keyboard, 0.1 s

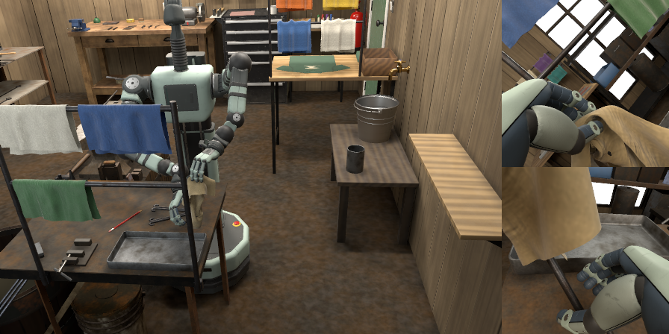R -286 958 1374, 51 77 -40, -62 0 -79, 38, tips 13 14 105, 17 65 106, 4 65 105, -10 65 103. L -223 748 1317, -29 85 -45, 35 53 77, 0, tips 17 -38 102, 22 -49 106, 4 -49 105, -11 -43 103. Base. Camera 1724, -2 47 88, 100 4 0

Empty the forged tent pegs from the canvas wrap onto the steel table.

R> d1 f2 s1 x5 thumb 0 3 0 index 0 -3 0
